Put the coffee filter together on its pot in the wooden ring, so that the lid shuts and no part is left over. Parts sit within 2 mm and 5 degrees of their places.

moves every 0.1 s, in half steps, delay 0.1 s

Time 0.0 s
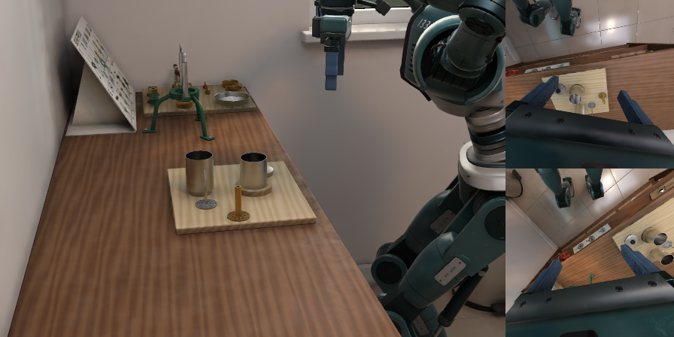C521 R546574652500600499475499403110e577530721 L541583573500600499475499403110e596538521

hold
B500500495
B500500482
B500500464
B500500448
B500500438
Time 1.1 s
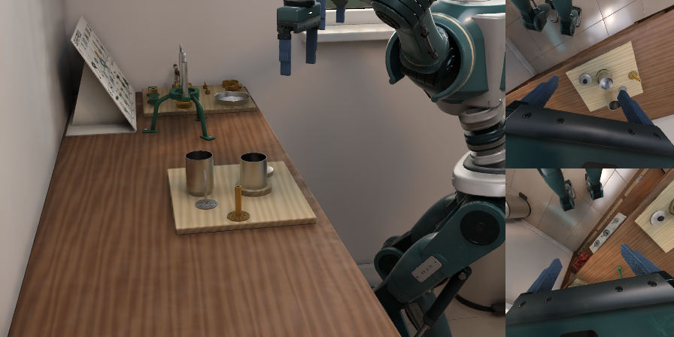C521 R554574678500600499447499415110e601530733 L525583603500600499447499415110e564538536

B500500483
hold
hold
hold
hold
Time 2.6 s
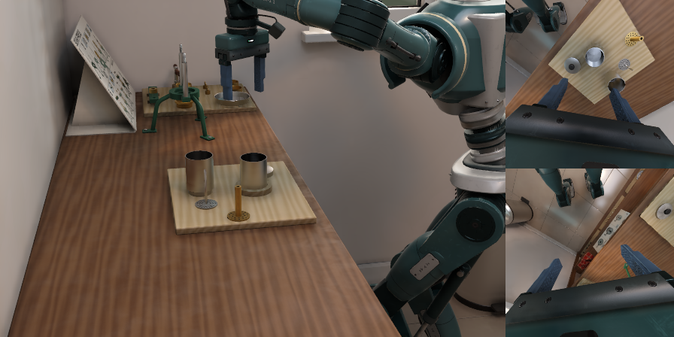C521 R555574681500600500443499418110e607530735 L495597597501600500424500435078e547548542

L414544470501526502500
L423544471500526503500
L437548477500522503500
L449552483500516503500
L467546490501510502500
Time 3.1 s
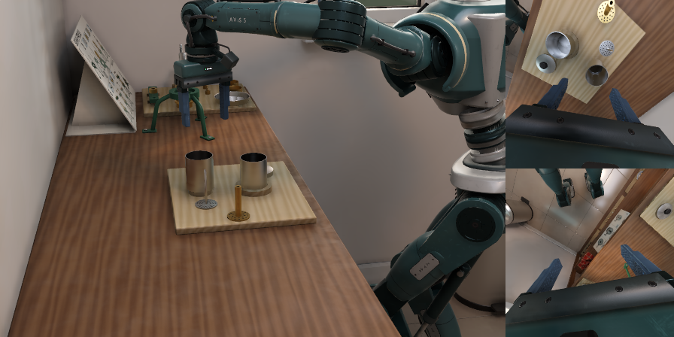C521 R555573681500600500443499418110e607530735 L475609589501600500412500453078e539550547

L482532496501506502500
L494514499500504500500
L497504500
hold
hold
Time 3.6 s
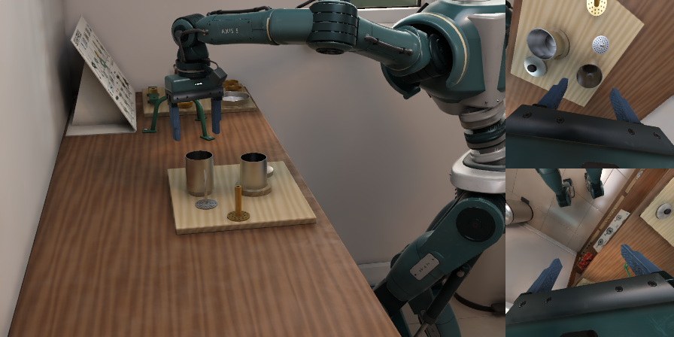C521 R555573681500600500443499418110e607530735 L472615588501600500410500457078e536551550

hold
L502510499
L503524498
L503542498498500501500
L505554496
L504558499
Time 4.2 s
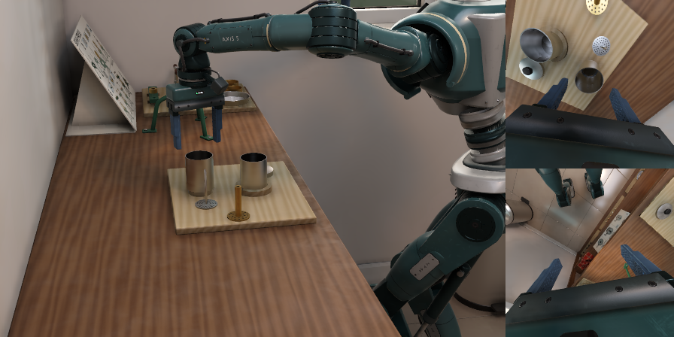C521 R555574681500600500443499418110e607530735 L472621587500600499410500457078e536553549

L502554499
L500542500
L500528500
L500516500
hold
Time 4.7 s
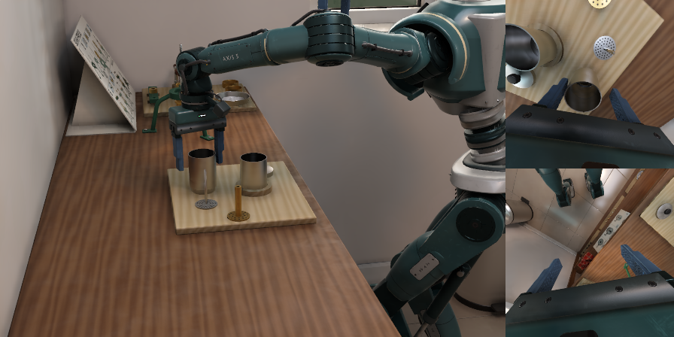C521 R555573681500600499443499418110e607530735 L473632587500600499410500457078e535557549

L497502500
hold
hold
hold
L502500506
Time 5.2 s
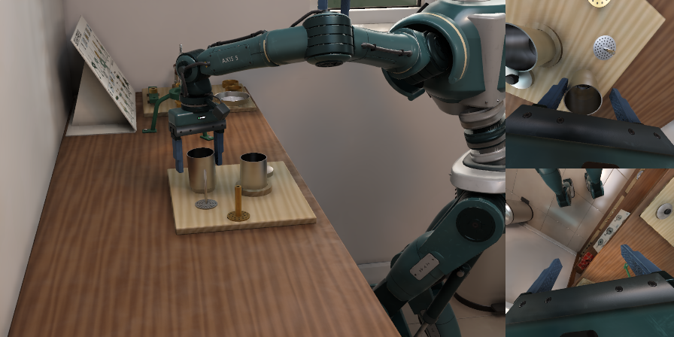C521 R555574681500600500443499418110e607530735 L473633587500600499410500457078e535557549

L505500514
L508500517
L507498515
hold
hold
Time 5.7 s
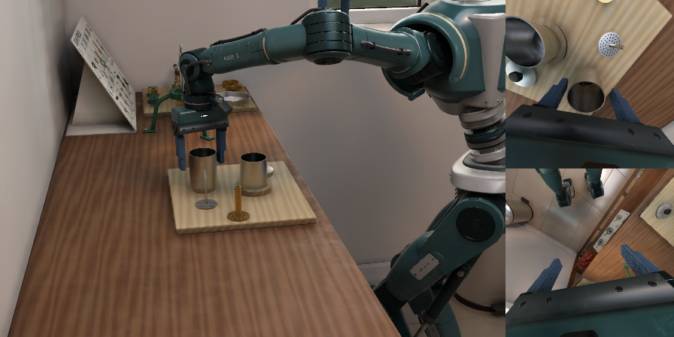C521 R555573681500600500443499418110e607530735 L474632590500600499410499457078e534556550

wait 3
L500500500500500500460
L500500500500500500460
L500500500500500500460
L500500500500500500460
L500500500500500500460
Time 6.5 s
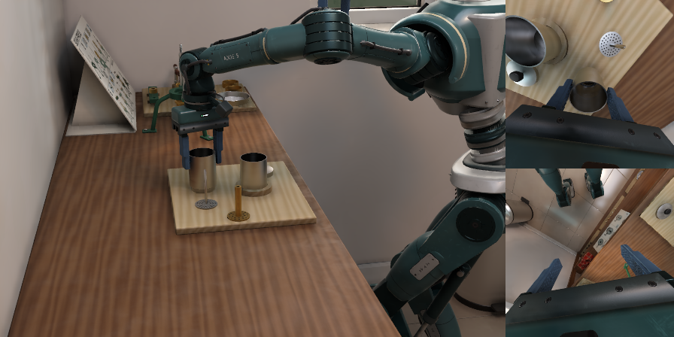C521 R555573681500600500443499418110e607530735 L474632590500600499410500457059e534556550

L500500500500500500490
L500496500500500500490
L500486500500500500490
L504466499
L513444500
L527428499e526488478
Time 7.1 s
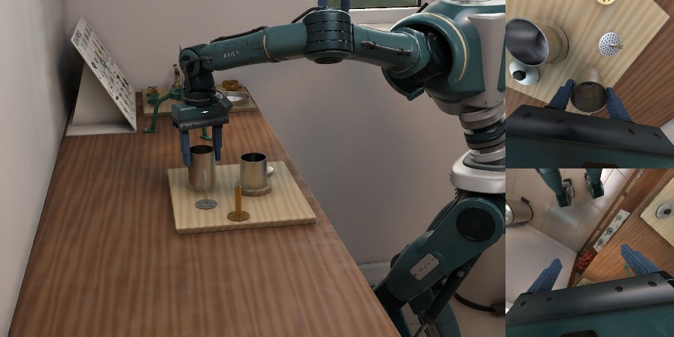C521 R555574681500600500443499418110e607530735 L474629590500600499410500457058e535555549

L544420499
L559424498
L570438497
L576456497e542520460
L579474498e545494470
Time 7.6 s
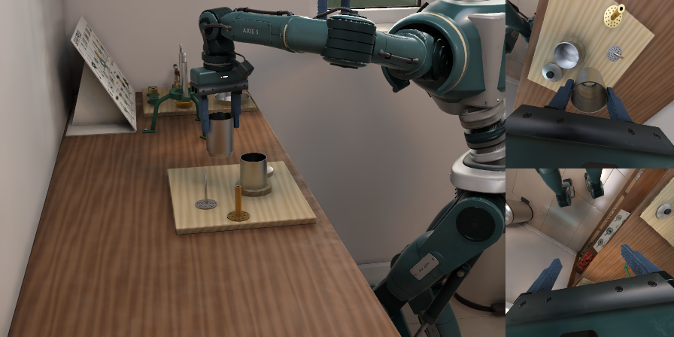C521 R555574681500600499443499418110e607530735 L486611590499600500410499457058e544557541

L570488497e547476476
L552496496e536478485
L530500497e523486490
hold
hold
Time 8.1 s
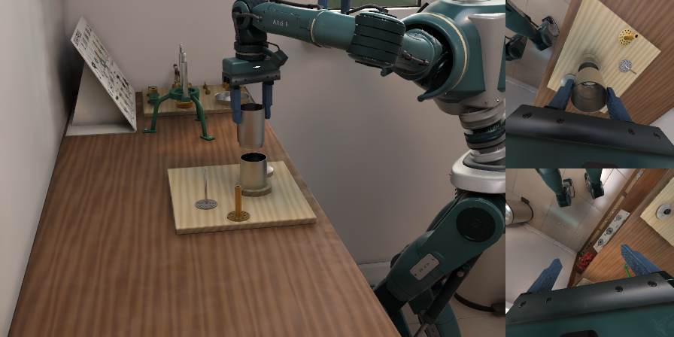C521 R555573681500600499443499418110e607530735 L501607589499600499410499457058e554554535

hold
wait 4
L502510499
L503522498501500502500
L503530498
L502530499500500503500
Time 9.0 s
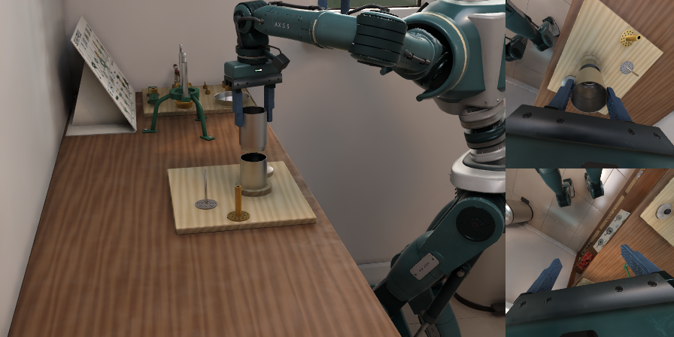C521 R555574681500600500443499418110e607530735 L502609589499600500410499457058e554554535

L502528499
L500522500
L500518500
L500522500
L499524498
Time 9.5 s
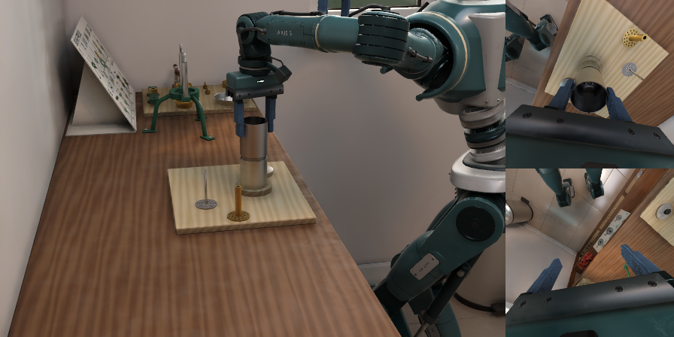C521 R556573681500600499443499418110e607530735 L502614589498600500410498457058e555554534

L499524498498500501500
hold
hold
L497514500
L499502498
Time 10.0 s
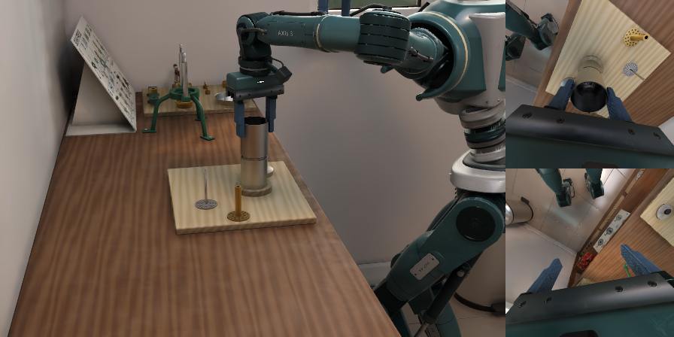C521 R556574681500600499443499418110e607530735 L502614589499600501410499457058e555554534

L497482500
L498464501
L500458503
L500470503
L498484501
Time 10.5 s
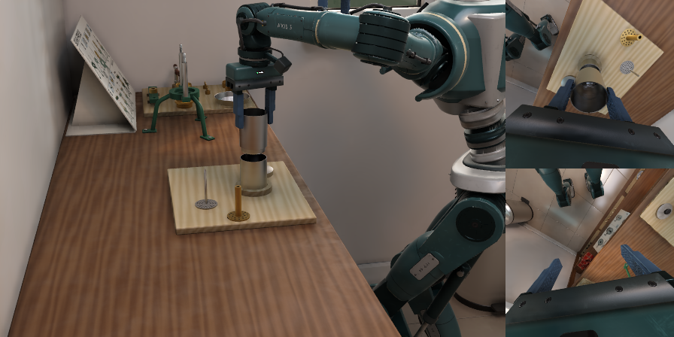C521 R555573681500600499443499418110e607530735 L502609589498600500410498457058e555554534

hold
hold
hold
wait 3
L500512500
L500524500
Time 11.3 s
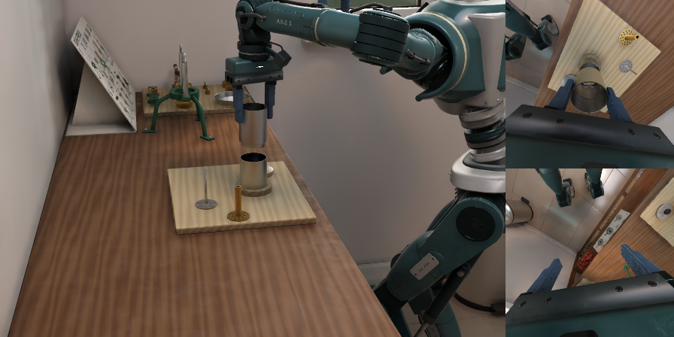C521 R555573681500600500443499418110e607530735 L502607589498600500410498457058e555554535

L502532499
L500532497
L499528498
L500522500
L501518502
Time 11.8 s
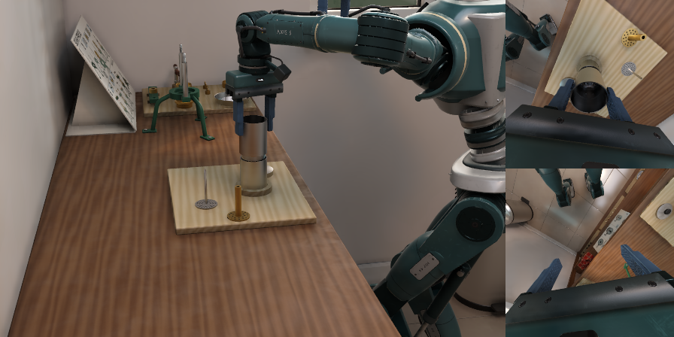C521 R555573681500600500443499418110e607530735 L502614589498600500410498457058e555554534

L502522499
L500522497
hold
hold
hold
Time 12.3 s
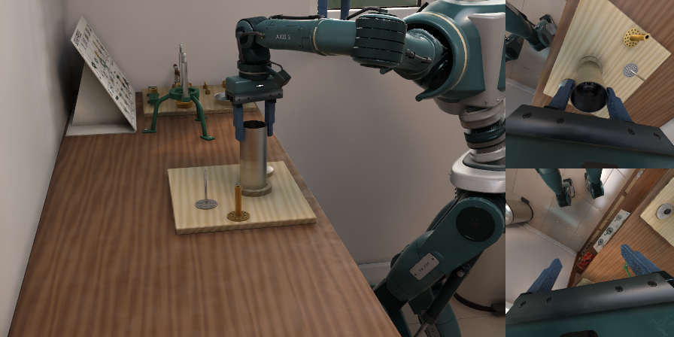C521 R555574681500600499443499418110e607530735 L502616589498600499410498457058e554555534

L500508500500500500512
hold
hold
hold
L498496501
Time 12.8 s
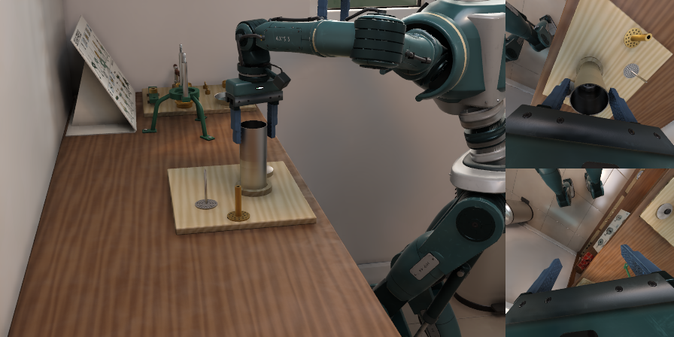C521 R555574681500600500443499418110e607530735 L502618589499600499410499457070e554555534

L498488501
L500474500
L500450497
L494434495
L471440479
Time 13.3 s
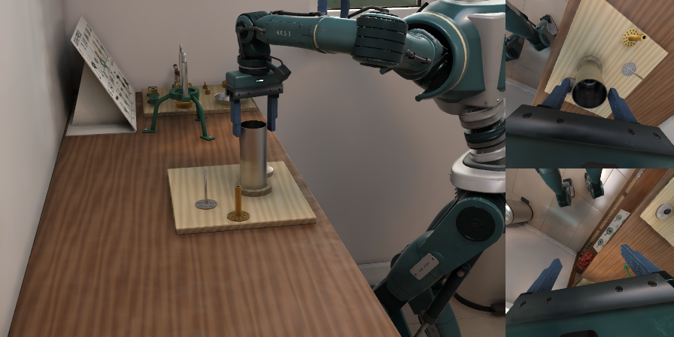C521 R555573681500600500443499418110e607530735 L502612589498600499410498457070e555554534

L444464460
L426492446
L422516444e473522511
L434540453
L444556463
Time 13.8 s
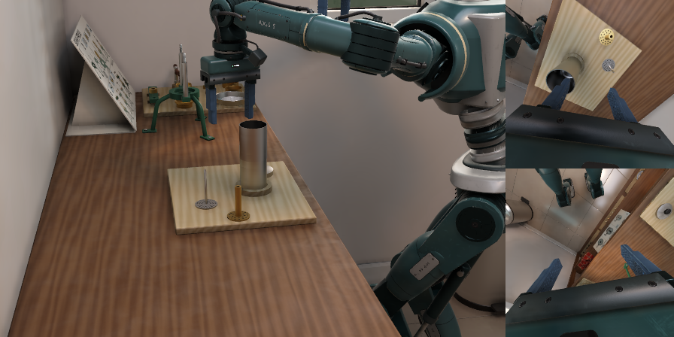C521 R555574681500600500443499418110e607530735 L488605579499600500410499456070e550558536

L455566471
L463568475
L474552482
L484534489
hold
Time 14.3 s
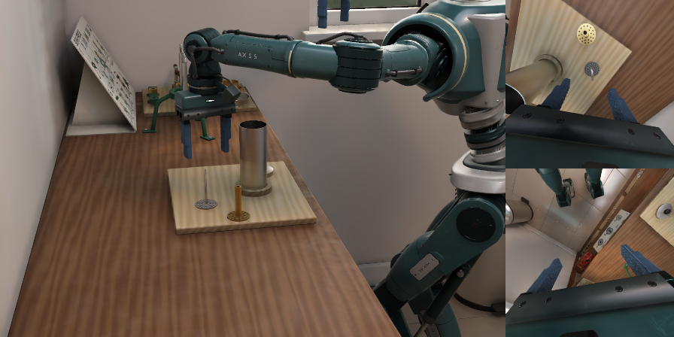C521 R555573681500600499443499418110e608531735 L477620571499600499410499456070e545567537

L499504498
L500500500
hold
hold
L502508499500500500460
L503518498498500501460
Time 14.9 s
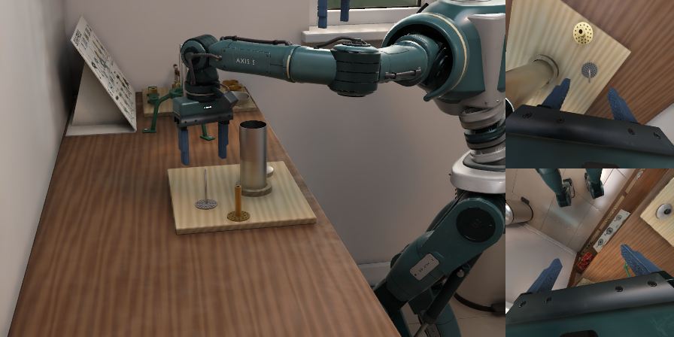C521 R555574681500600500443499418110e608531735 L477622570499600499410498456070e545568537

L503530498498500501460
L502538499500500500464
L500536500
L500526500
L500514500
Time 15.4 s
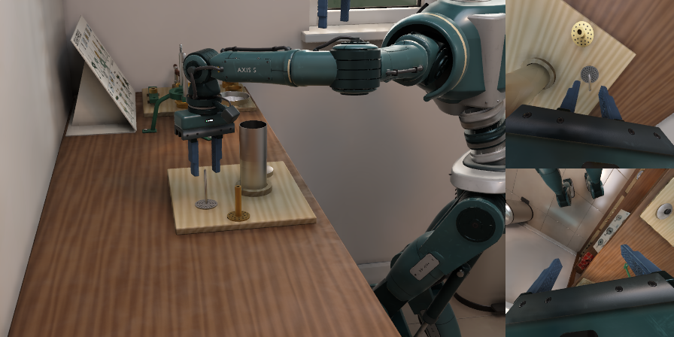C521 R555574681500600500443499418110e607531735 L477629570498600499410498457031e545567537

hold
hold
hold
L500498500500500500478
hold
hold
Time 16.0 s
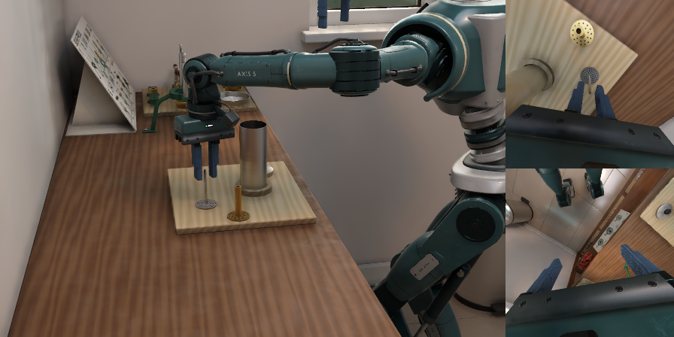C521 R555574681500600500443499418110e607531735 L477631570498600499410498457017e545568537

hold
hold
hold
L500494500
L500482500
L504458502
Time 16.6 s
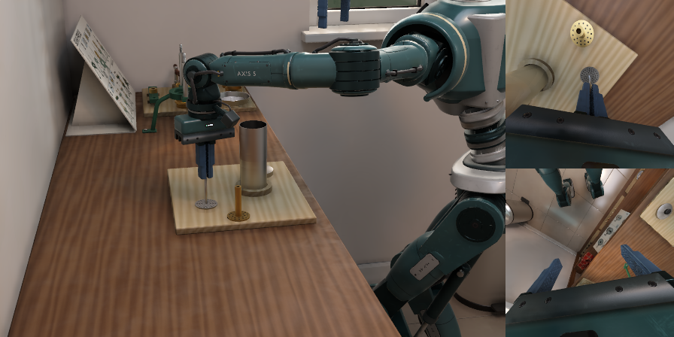C521 R555574681500600500443499418110e608531735 L477631570498600499410498457004e545568537

L508430504
L513408510
L521398514
L526394518e507468502
L529392521500502500500e511456504
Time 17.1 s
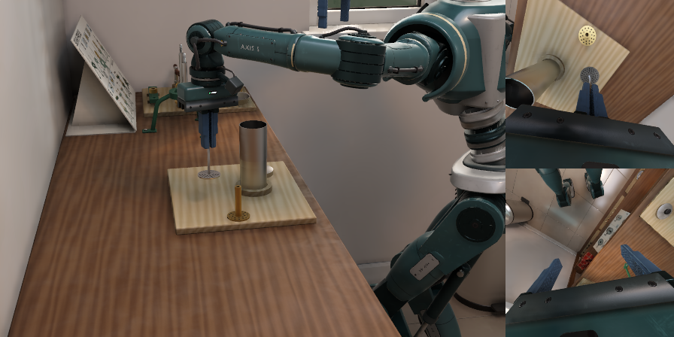C521 R555574681500600500443499418110e608531735 L480612572498600499410498456004e547563537

L540404530e518442507
L558426543e528438504
L570454555e529456498
L575478558
L563496550
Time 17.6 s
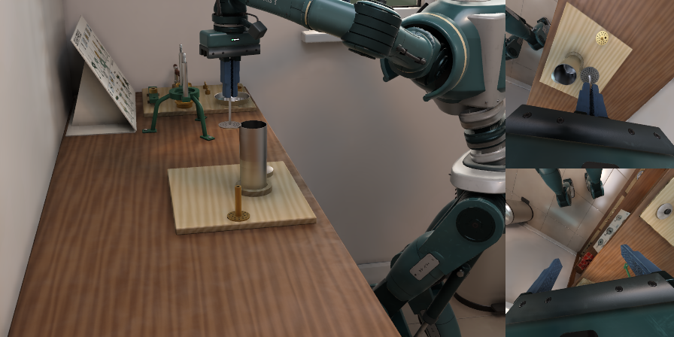C521 R555573681500600500443499418110e607530735 L492590582497600498410497457004e552550538

L544502534
L523502520
L509502508
hold
hold
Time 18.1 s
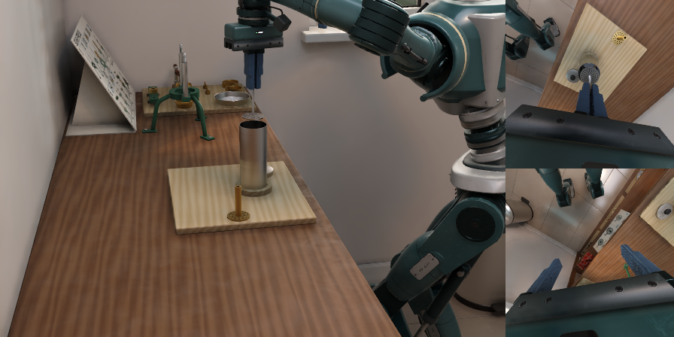C521 R555574681500600500443499418110e607530735 L502590590498600499410498457004e554549537

L500500500
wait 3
L500510503
L500520503
L500528503
L500534500
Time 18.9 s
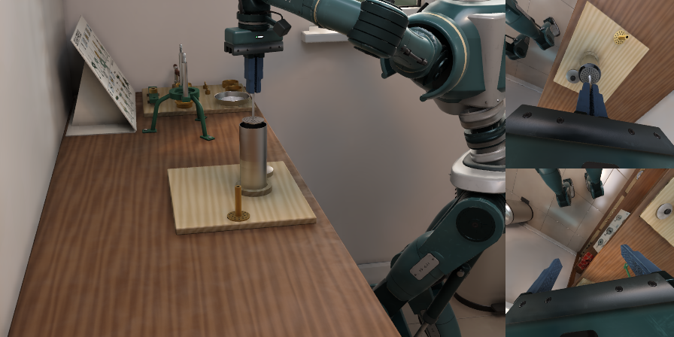C521 R555574681500600499443499418110e607530735 L502593590498600499410498457004e554550536

L500546500
L500558500
L500564500
L500562500
L500550500
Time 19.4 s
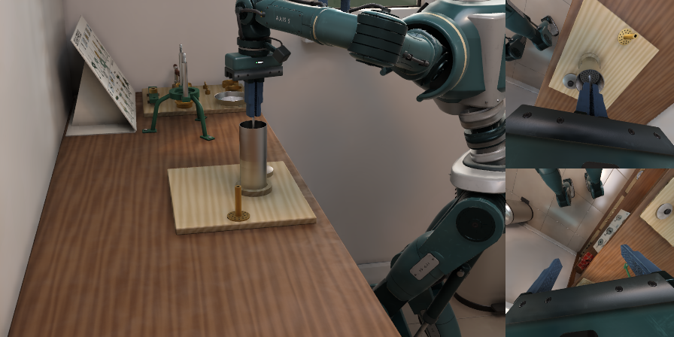C521 R555574681500600499443499418110e607530735 L502606590498600499410498457004e554554535

L500536500
L500526500
L500520500
hold
hold
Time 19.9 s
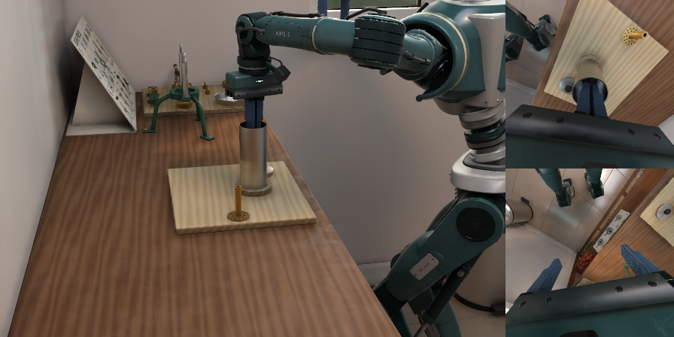C521 R555573681500600500443499418110e607530735 L502614590498600499410498457004e554555535

L500502500
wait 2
L500502500499498498520
hold
L500500500500500500500
hold
L500500500
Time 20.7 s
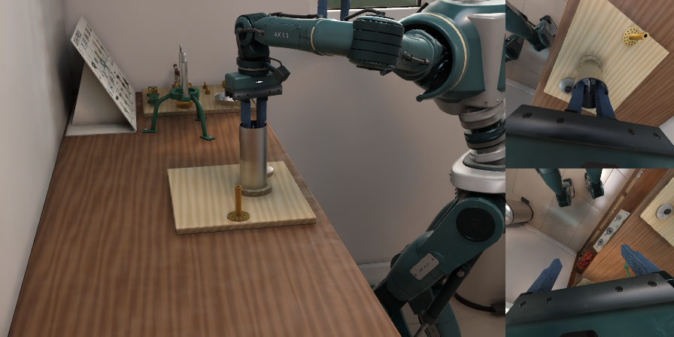C521 R555574681500600500443499418110e607530735 L502615590499600499410498457024e553556535

hold
L500494500
L500484500
L499466498
L499446496
